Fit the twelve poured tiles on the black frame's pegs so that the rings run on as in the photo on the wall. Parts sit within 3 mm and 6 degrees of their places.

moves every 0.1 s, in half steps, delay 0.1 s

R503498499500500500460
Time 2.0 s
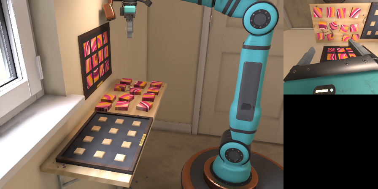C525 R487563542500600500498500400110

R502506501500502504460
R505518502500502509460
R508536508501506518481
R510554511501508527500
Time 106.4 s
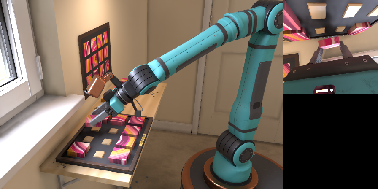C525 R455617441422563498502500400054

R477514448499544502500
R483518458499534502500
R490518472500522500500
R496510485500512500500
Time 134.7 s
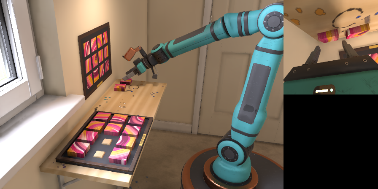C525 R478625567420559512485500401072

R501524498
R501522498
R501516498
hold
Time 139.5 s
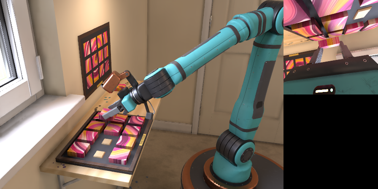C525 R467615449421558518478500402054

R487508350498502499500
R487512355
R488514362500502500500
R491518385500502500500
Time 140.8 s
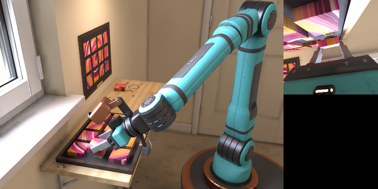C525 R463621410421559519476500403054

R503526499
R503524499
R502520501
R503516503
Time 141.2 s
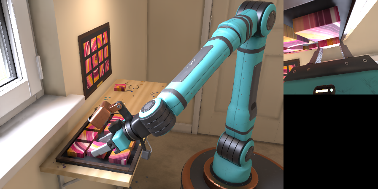C525 R463625410421559519476500403054

R503512503
R503508503
R502506501
hold
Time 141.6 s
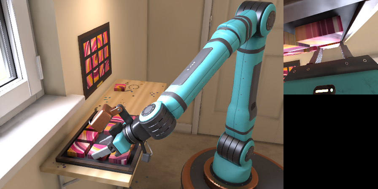C525 R464627410421558519476500403054

hold
R500500500501500498510
R500500500501500498507
hold
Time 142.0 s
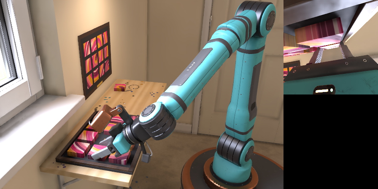C525 R464627410421559519476500403063

hold
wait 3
R503498503
R503496503
hold
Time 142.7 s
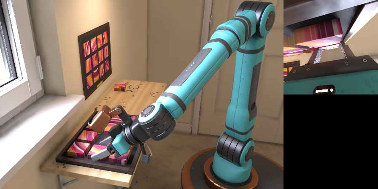C525 R464628410422559520476501403061

hold
hold
R501488503
R501478503
R503466503
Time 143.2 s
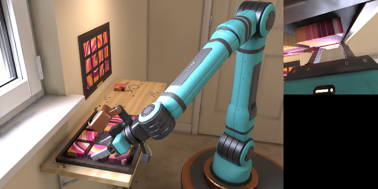C525 R464627410422559520476501403061

R504456506499502502511
R504454526499508502500
R504456552500516500500
R506462592500526500500
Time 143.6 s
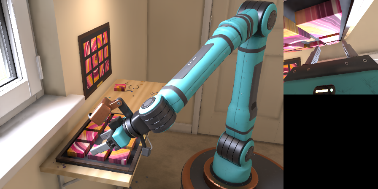C525 R464621412422559521474500403072

R508470621500534500500
R511476645500540500500
R512482653500544500500
R513486656502546501500
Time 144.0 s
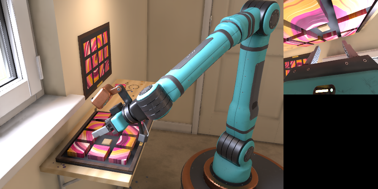C525 R465617430427559534458500409072

R514490659502546501500
R514494659502546501500
R514494659500546500500
R514496657500548500500
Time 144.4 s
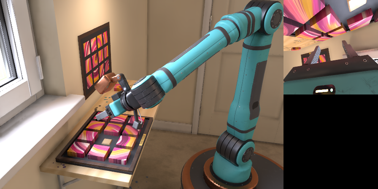C525 R466616454437559550438500422072

R513498656500548500500
R513500656501546498500
R513500656501546498500
R513502654501546498500
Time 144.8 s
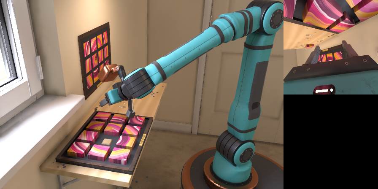C525 R468616478451560564421500439072

R513502654500546500500
R513504654500546500500
R514506652498546499500
R514508652498546499500
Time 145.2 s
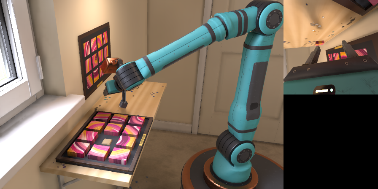C525 R469616502468560573408500460072

R512508652498544499500
R512512652498544499500
R511514649499544497500
R513518641498542499500
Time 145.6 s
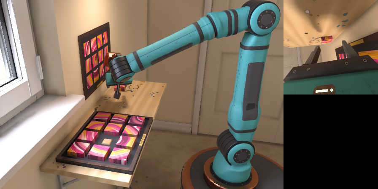C525 R471618525486562577402500483072

R511522629498538499500
R511526605500532500500
R508526578500524500500
R506520546
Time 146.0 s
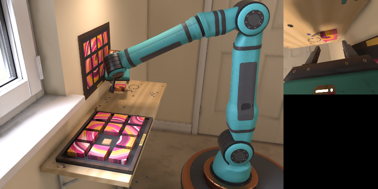C525 R472622544502563578400500502072

R503512523
hold
hold
hold
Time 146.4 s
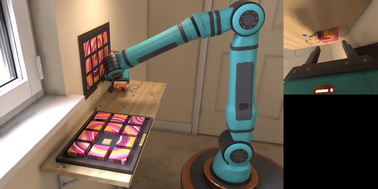C525 R473624548505563577400500507072

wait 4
R502498496
hold
hold
hold
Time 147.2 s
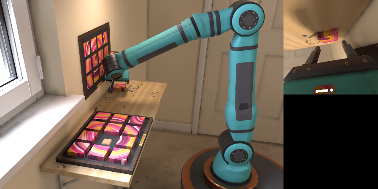C525 R473624548505563578400500507072

hold
R503506499
R501514498
R501522498
R501526498
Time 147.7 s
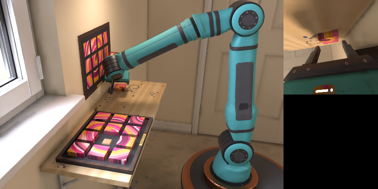C525 R473626548505563578400500507072

R503522499
R503516499
hold
hold
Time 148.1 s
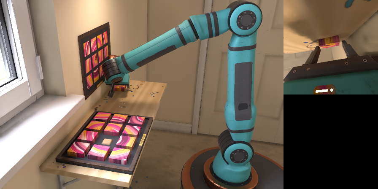C525 R473629548505563578400500507072

hold
R503498499500500500460
R503498499500500500460
R502498501500500500460
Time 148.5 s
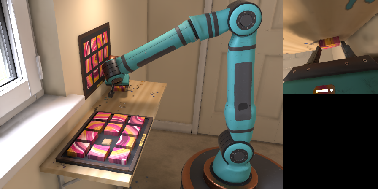C525 R473630548505563578400500507055

R502498501500500500490
R502498501500500500490
R501498498500500500490
hold
hold
hold
R502498501
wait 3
R503488499
R503478499
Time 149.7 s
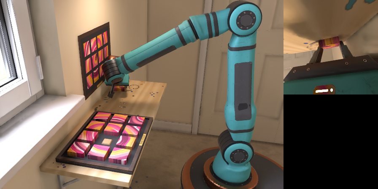C525 R472630548505563578400500507054

R503466499
R501458498500498500500
R499456487500490500500
R499458473502480501500
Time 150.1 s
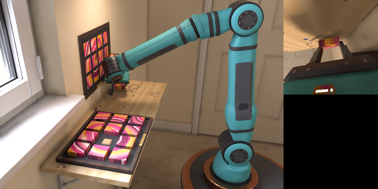C525 R473626548505563578400500507054

R498466454502468501500
R500472441502458501500
R497476431502452501500
R497482427499448502500
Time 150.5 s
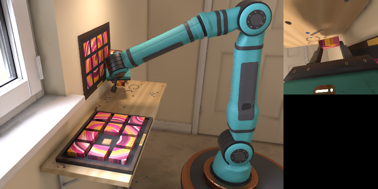C525 R472620542495562578400501493054

R497484427499448502500
R498488425499446502500
R498490425499446502500
R498490425500446500500
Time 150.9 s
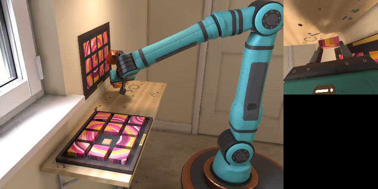C525 R471618531473562574406500466054

R496490424500446500500
R496492424500446500500
R496492424499446502500
R499494423499446502500
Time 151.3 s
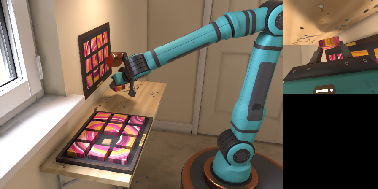C525 R471617519454562564419501441054

R499494423499446502500
R499494423499446502500
R499494423499446502500
R498494425499446502500
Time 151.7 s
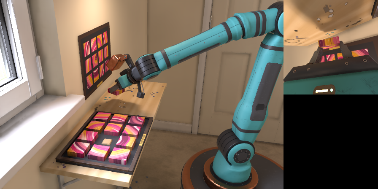C525 R470616507437561548439501420054

R499494423497446501500
R498496425497446501500
R499494423497446501500
R498496425500446500500
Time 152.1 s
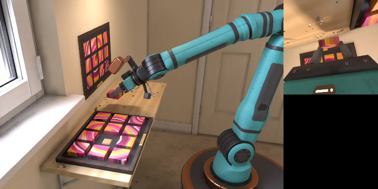C525 R470616495426561529464501407054

R498496425500448500500
R499496428500450500500
R499496432497452501500
R500496435497454501500
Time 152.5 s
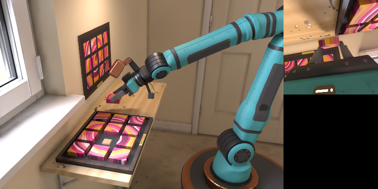C525 R469616484422562507491501400054

R499496436497454501500
R498496436499454502500
R498496434499454502500
R498496429499452502500
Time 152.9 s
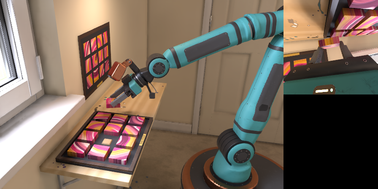C525 R469616474422562488516501401054

R500496426497448501500
R499496421498446499500
R499498421498446499500
R499498421498446499500
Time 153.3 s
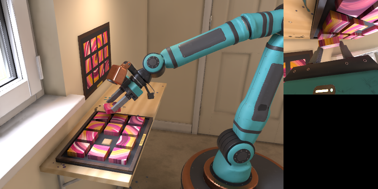C525 R469616463428562469541501409054

R499500423498446499500
R499500423498446499500
R500500424498446499500
R500502424498446499500
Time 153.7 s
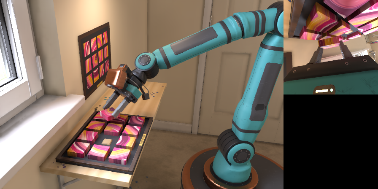C525 R469616451440562450564501424054

R501502422498444499500
R500504424498444499500
R502506425498446499500
R503510429498448499500
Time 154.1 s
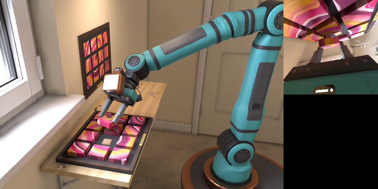C525 R469617439457563435584501445054

R502512435500452500500
R502516446501460498500
R502518460501470498500
R502512475
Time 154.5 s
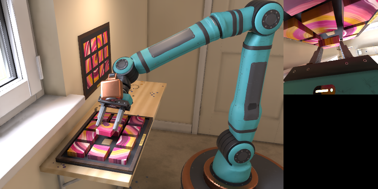C525 R469619429475563426595501468054

hold
hold
hold
hold
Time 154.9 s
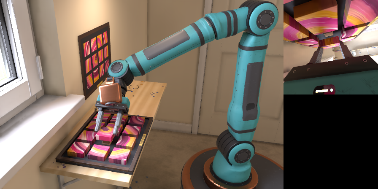C525 R469621426481563425597500475054

R502510501
R502520501
R502528501
R502528501
R502522501
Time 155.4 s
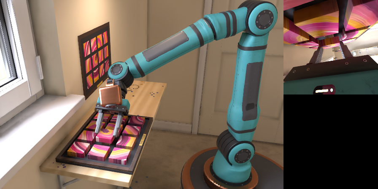C525 R469623426481563425597500476054

R502516501
R502510501
R502508501
hold
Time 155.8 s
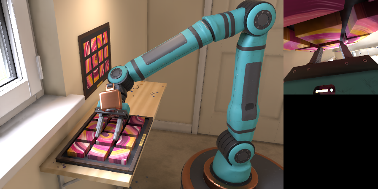C525 R469627426481563425597500475054

hold
hold
R502500501500500500510
R502500501500500500504
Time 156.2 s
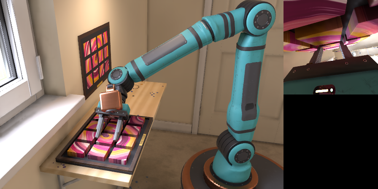C525 R469627426481563425597500476054

hold
hold
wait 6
R502488501
R502478501
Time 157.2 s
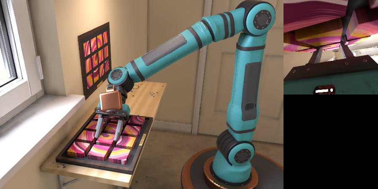C525 R469628426481563425597500476058

R502466501
R503456503500498500527
R512448512
R526440525497500501500
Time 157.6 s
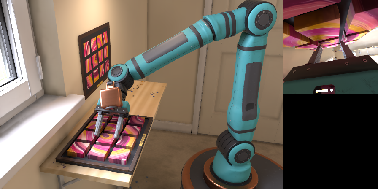C525 R469624426481563425597500476070

R548434545
R565428561
R577424573497500501500
R581422575
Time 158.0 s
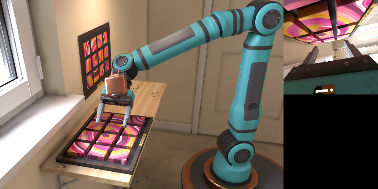C525 R474614431481562424597500476085

R579422574500500500500
R575428568503500499500
R562448558
R547468542
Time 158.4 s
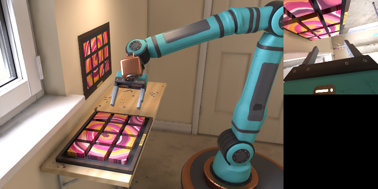C525 R486603443481562424597500476085

R530486526503500499500
R516492513
hold
hold
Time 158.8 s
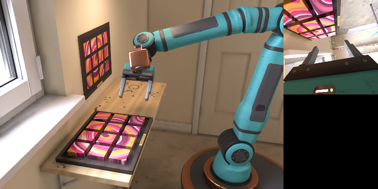C525 R492599448481563424597500475085

hold
hold
hold
hold
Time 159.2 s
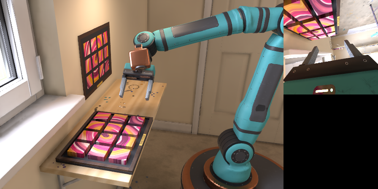C525 R492599448481563425597500475085

hold
hold
hold
hold
